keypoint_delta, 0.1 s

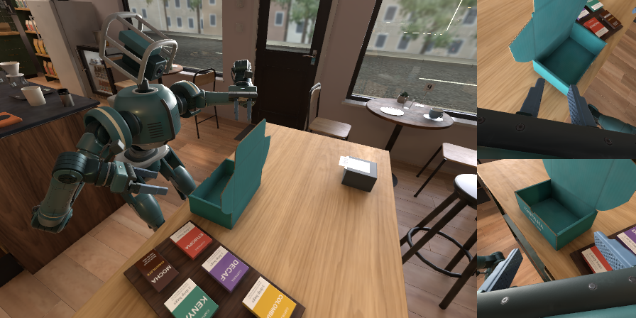R -225 431 491, 79 51 36, 52 -22 -83, 110. L 28 352 799, 3 70 -71, -100 1 -3, 36. Base. Camera 593, 2 57 82, 100 -3 0

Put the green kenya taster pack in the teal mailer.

R511500482522501484489514464 L510505491499504507490505504 B500500500
